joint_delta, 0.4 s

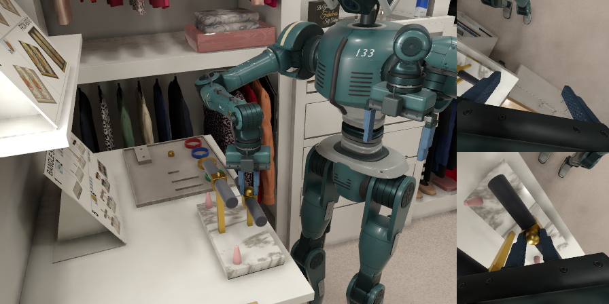R joints 73 20 -80 95 75 -95 30, 440 -37 145, -1 0 -100, -68 73 1, 25. L joints 116 71 -90 131 -66 103 -117, 308 267 338, 0 0 -100, 0 100 0, 110. Torso joints 511. Base. Camera 1034 617 710, -56 -69 -46, -77 64 -4

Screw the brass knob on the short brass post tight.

R491500511504488493617476
